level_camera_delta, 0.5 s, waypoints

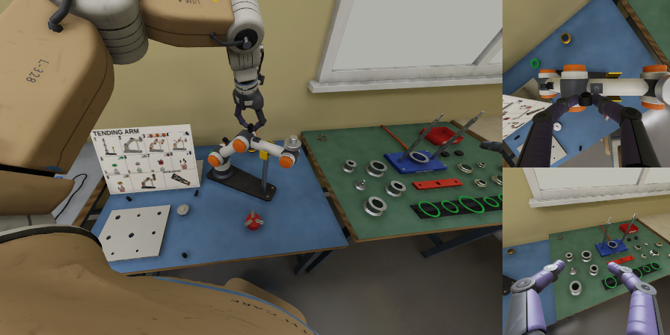R 518 217 249, 21 51 83, 97 0 -24, 66, tips 0 -42 146, 0 41 147. L -2 322 491, 7 97 25, 89 6 -46, 14, tips 0 14 146, 0 -17 146. Base. Head 24 47. Camera 664, 0 73 68, 100 0 0

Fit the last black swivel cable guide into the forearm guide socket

R499500500500500500501t500499500i500500500 L523500499498503495486t500491496i500513495 B500500500
